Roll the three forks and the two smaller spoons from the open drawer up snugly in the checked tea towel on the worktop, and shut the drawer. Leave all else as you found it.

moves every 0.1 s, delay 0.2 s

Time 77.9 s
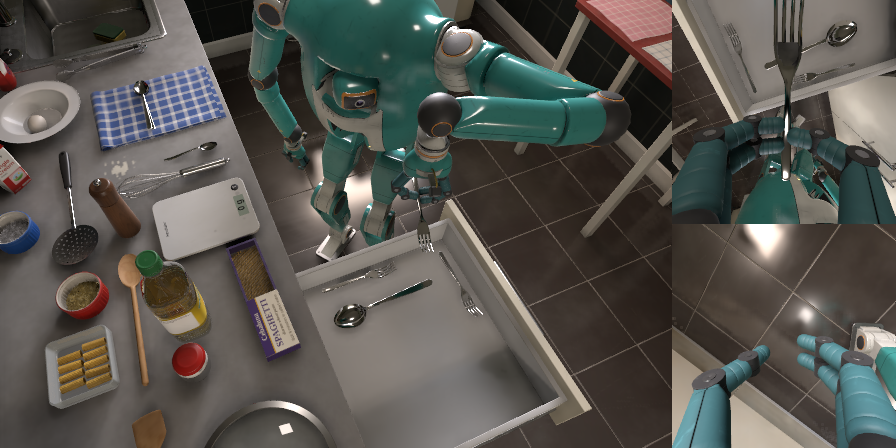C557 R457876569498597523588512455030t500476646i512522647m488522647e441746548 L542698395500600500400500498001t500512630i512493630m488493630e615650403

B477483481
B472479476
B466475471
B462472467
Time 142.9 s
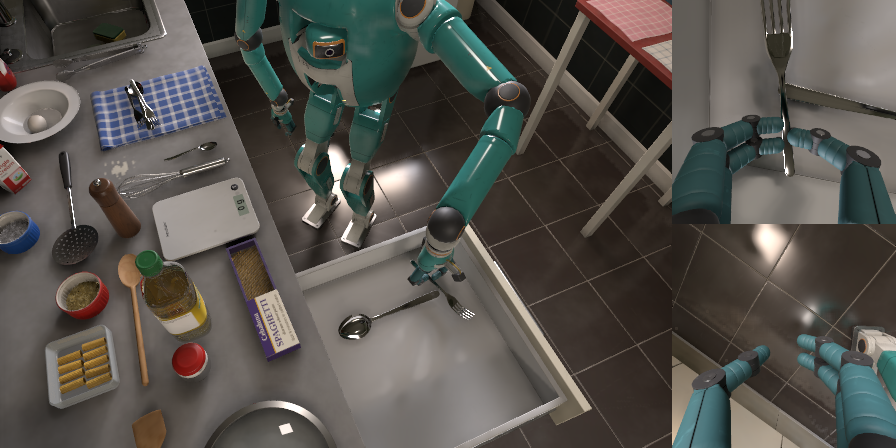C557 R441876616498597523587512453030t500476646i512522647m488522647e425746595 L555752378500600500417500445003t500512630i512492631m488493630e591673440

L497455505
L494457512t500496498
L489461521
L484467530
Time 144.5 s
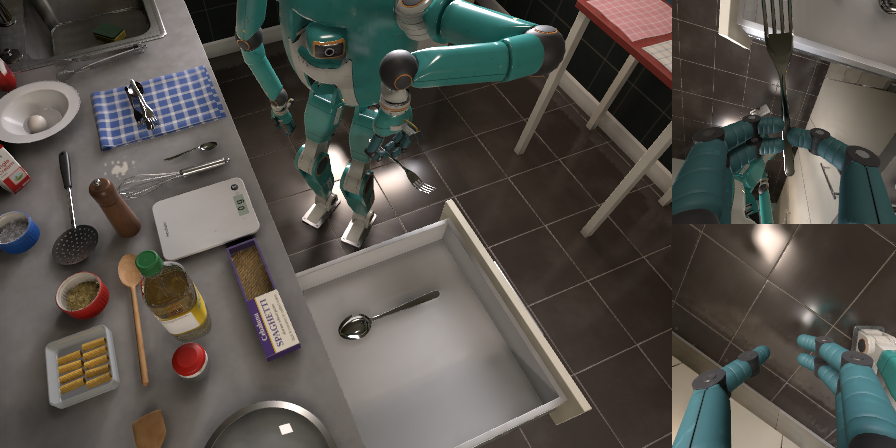C557 R441876616499597523587512453030t500476646i512522647m488522647e425746595 L526701434500600500418500443002t500512630i512492631m488493631e598650448

L495496509
hold
hold
hold
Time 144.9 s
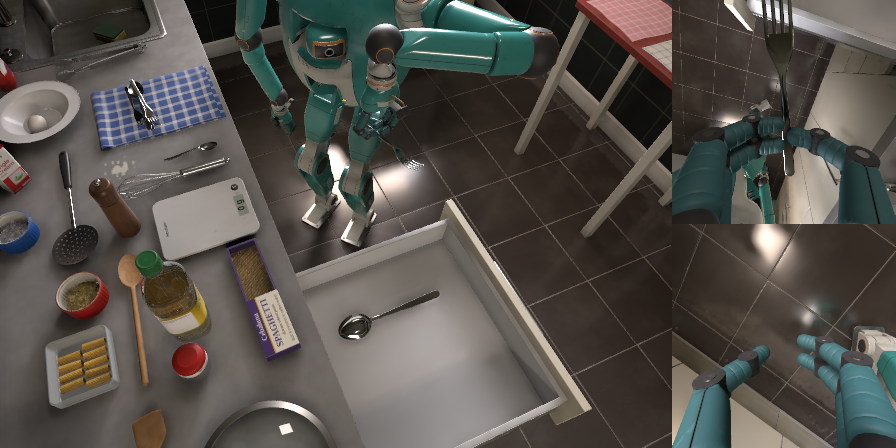C557 R441876616498597523587512453030t500476646i512522647m488522647e425746595 L522698441500600500418500443002t500512630i512492631m488493631e595649446

B500499498
B499495491
B498489481
B498483471
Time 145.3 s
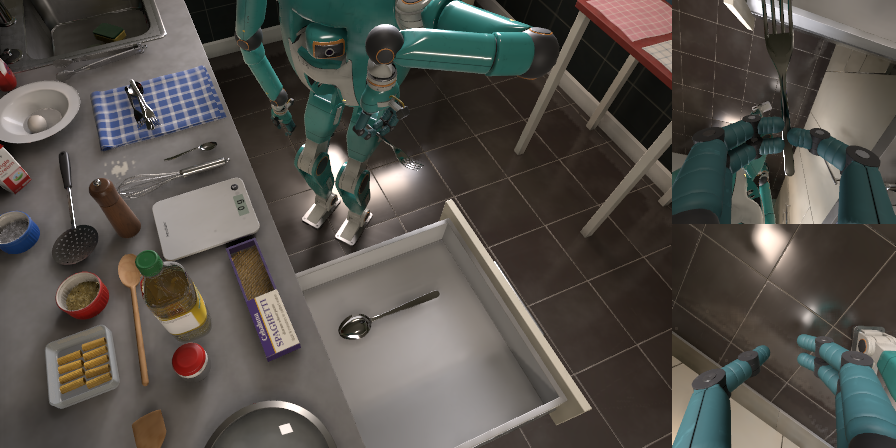C557 R441876616499597523587512452030t500476646i512522647m488522647e425746597 L522699441500600500418500443002t500512630i512492631m488493631e594649446

B497478462
B496473454
B495469448
B494467444
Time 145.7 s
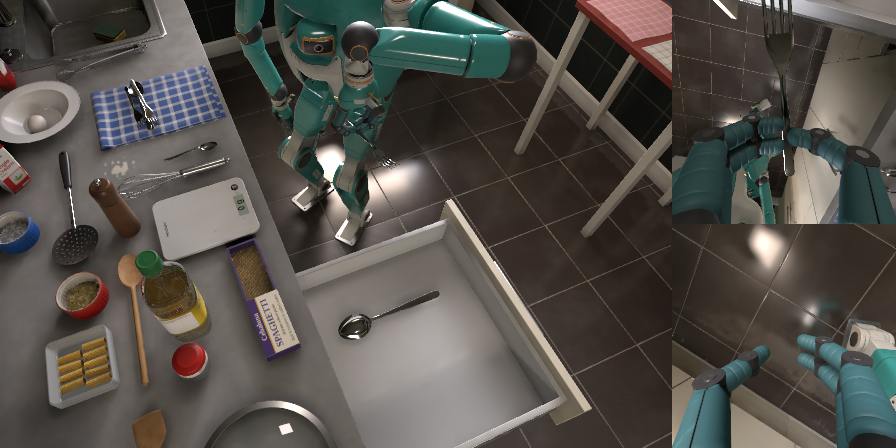C557 R442876629501597523581512442030t500476646i512522647m488522647e423746611 L501699445500600500412500453002t500512630i512492631m488493631e574649442

B493465440
B493465439
B494466440
B494468443
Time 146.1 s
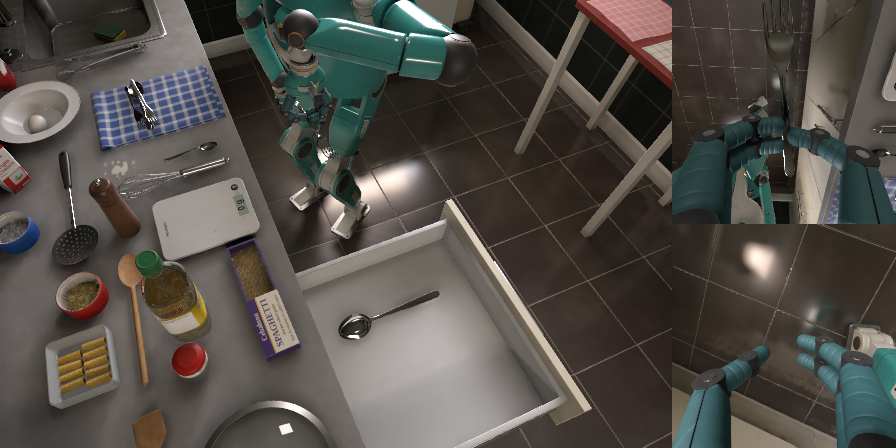C557 R445876647505597522571512431030t500476646i512522647m488522647e424746634 L475699456500600500406500467002t500512630i512492631m488494631e543649441

B495470448
B496474454
B497479463
B497484472
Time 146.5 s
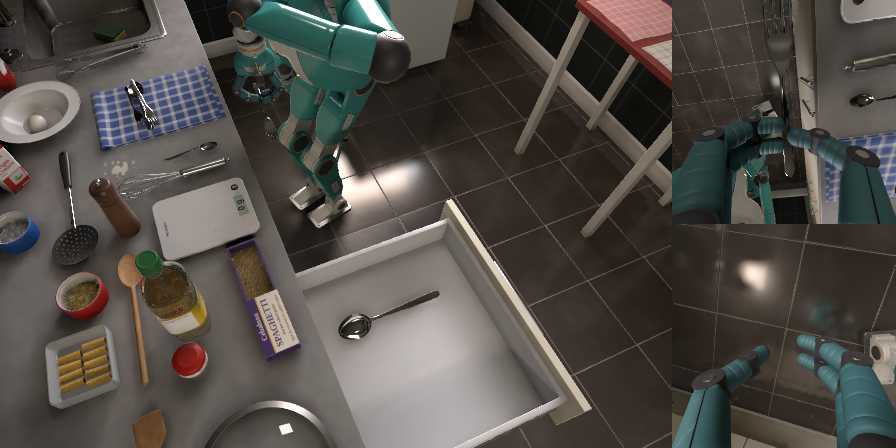C557 R451876664508597521559512420030t500476646i512522647m488522647e428746654 L449698471501600500401501483002t500512630i512492631m488494631e515649445

B498490482
B499496492
hold
hold
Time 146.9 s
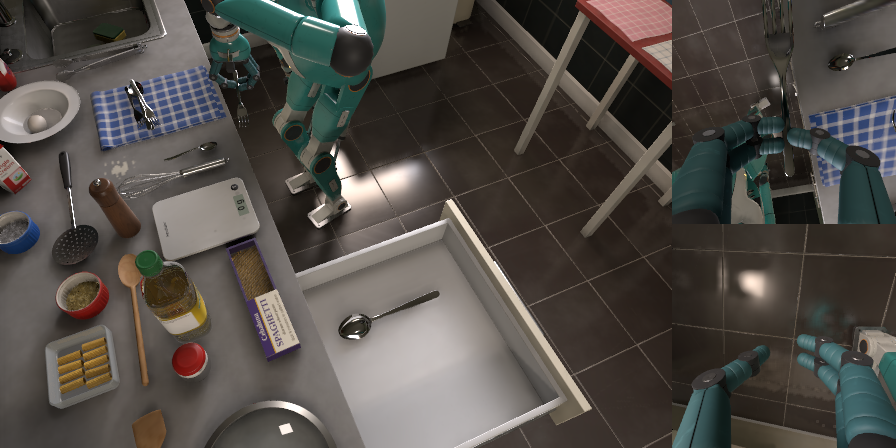C557 R455876672510597520552512416030t500476646i512522647m488522647e431746662 L438698480500600500400500491002t500512630i512492631m488494631e505649448

hold
hold
L486501502500498500500
L472502502500497500500
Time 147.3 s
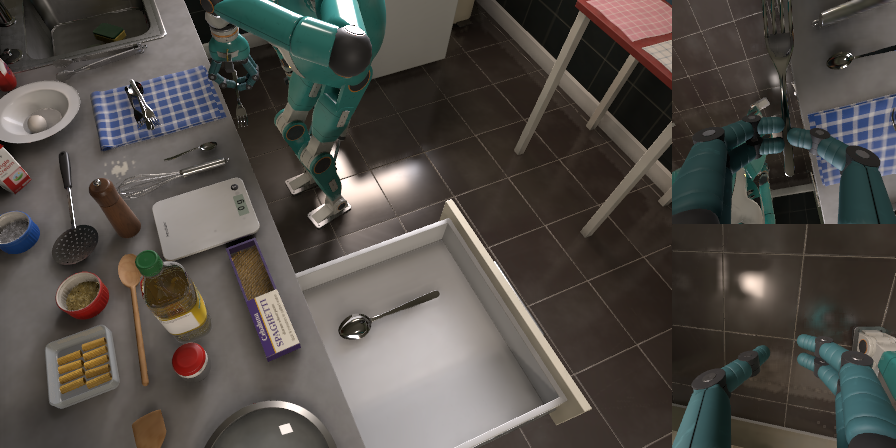C557 R455876671510597520552512416030t500476646i512522647m488522647e431746662 L439699479500600500400500491002t500512630i512492631m488494631e505649448

L457504503499495500500
L448504505499494500500
L444504506499493500500
L445504505498493500500
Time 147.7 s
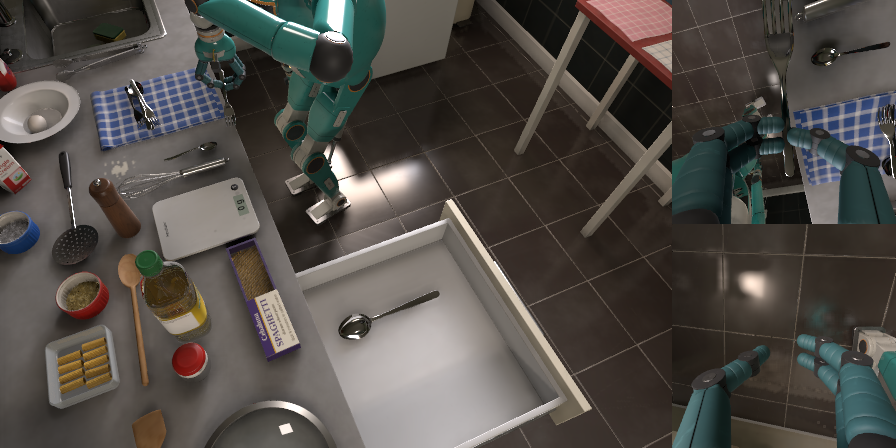C557 R455876672510597520552512416030t500476646i512522647m488522647e431746662 L421700481501600500401501484002t500512630i512492631m488494631e486655447

L445505505498493500500
L444505505499493501500
L444504505499493501500
L445504505498493501500
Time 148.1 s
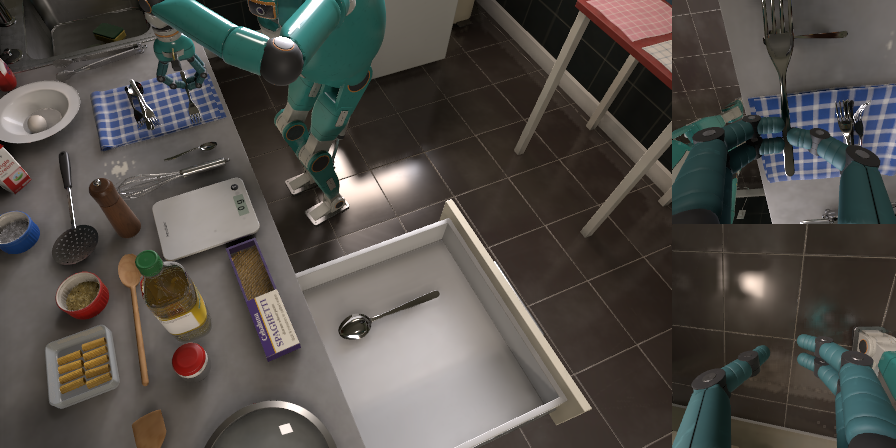C557 R455876672510597520552512416030t500476646i512522647m488522647e431746662 L400702482502600499403501475002t500512630i512492631m488494631e462658453

L449505505498494501500
L457507503499494501500
L471512501
L485516501
